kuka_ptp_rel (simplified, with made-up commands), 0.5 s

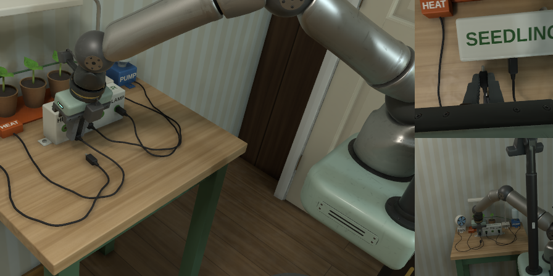R joints -48 57 -8 70 -5 43 46, 565 453 828, 25 0 -97, 3 -100 0, 13. Torso joints 496. Camera -85 917 1390, 46 -69 -56, -74 -64 18

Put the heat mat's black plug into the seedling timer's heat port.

PTP_REL {A1 0.66, A2 0.99, A3 0.18, A4 -2.15, A5 0.09, A6 1.05, A7 -0.58}
GRIP(0.0)
